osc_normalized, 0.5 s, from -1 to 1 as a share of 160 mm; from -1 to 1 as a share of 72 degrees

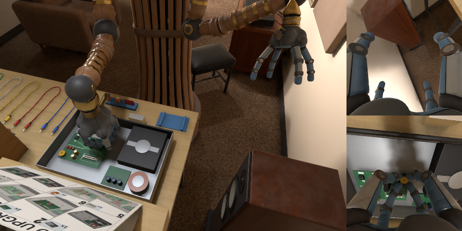R 700 -196 56, 0 0 -100, 82 57 0, 24, tips 0 -22 179, 22 0 179, 0 22 179, -22 0 179. L 502 489 229, 58 -1 -82, 0 -100 0, 195, tips 0 110 179, 110 0 179, 0 -110 179, -110 0 179. Base. Camera 1125 76 753, -63 -1 -78, -2 100 0

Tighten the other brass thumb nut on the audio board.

[0.000, 0.002, -0.014, 0.000, 0.000, 0.000, 0.92, 0.000, 0.031, 0.001, -0.030, 0.000, 0.000, 0.001, -0.027, -0.002, 0.031, 0.003, 0.000, 0.000, 0.000, 0.000, 0.000, 0.000, 0.000, -1.00, 0.000, 0.000, 0.000, 0.000, 0.000, 0.000, 0.000, 0.000, 0.000, 0.000, 0.000, 0.000, 0.000, 0.000, 0.000]
